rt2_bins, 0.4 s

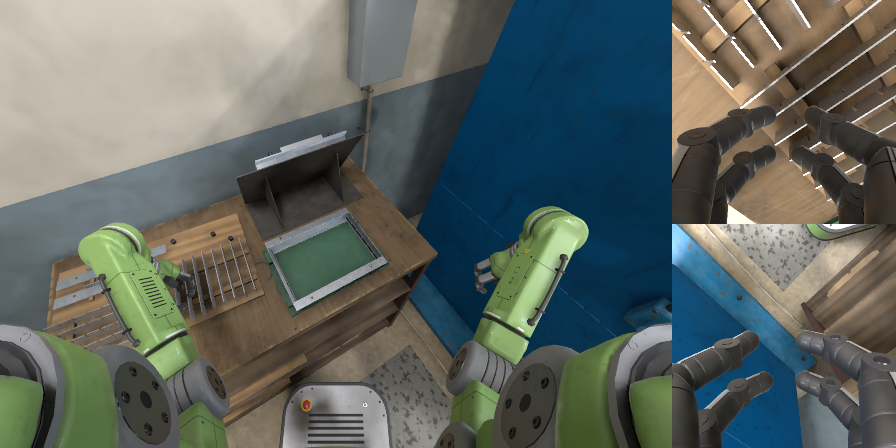R 382 -409 109, 0 0 -100, 22 97 0, 28, tips 18 -26 145, 18 17 144, -18 17 144, -18 -17 144. L 351 416 96, 0 -1 -100, 98 -22 0, 21, tips 18 22 147, 18 -14 147, -18 -14 147, -18 14 147. Base. Head 0 53. Camera 97 9 762, 60 0 -80, 0 -100 1

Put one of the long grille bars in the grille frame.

0 128 128 128 128 128 128 174 128 128 128 128 128 129 128 128 129 128 128 129 87 190 127 129 127 202 255 128 124 127 128 130 128 128 130 128 128 126 128 128 128 128 128 128
